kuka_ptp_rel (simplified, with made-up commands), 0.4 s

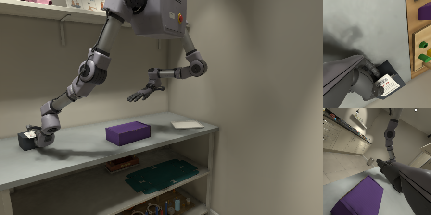R joints -32 6 120 62 -82 -88, 189 -112 184, 3 34 -94, 9 93 34, 30, tips 55 104 75, 30 144 97, 5 153 102, -20 145 97, -44 122 85. L joints 14 15 43 85 -23 96, 547 354 76, 97 -26 0, 0 0 100, 20, tips 15 -29 124, 22 -65 125, 5 -64 125, -11 -39 66, -27 -37 59. Torso joints 709. Base. Camera -555 976 461, 47 -86 -21, -87 -49 0

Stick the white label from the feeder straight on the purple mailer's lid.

L: PTP_REL {A1 -0.61, A2 0.06, A3 0.82, A4 -0.44, A5 0.04, A6 0.64}
L: GRIP(8.7)
L: SET_thumb({thumb_x 0.2, thumb_y -6.2, thumb_z -0.5})
L: SET_index({index_x -0.8, index_y 6.1, index_z 0.0})
L: SET_middle({middle_x 0.0, middle_y 4.8, middle_z 0.1})
